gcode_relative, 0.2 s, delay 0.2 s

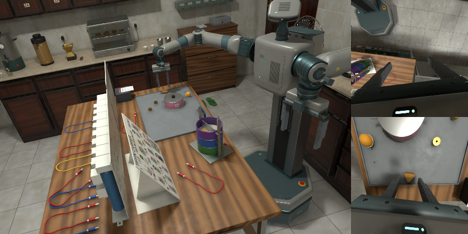R 489 -678 79, 0 0 -100, 92 -40 0, 60. L 506 500 306, 0 0 -100, 0 100 0, 128. Base. Camera 1219 963 915, -37 -76 -53, -86 49 -11

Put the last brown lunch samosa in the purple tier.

T1 G91 G1 X0.3 Y0.8 Z-18.3
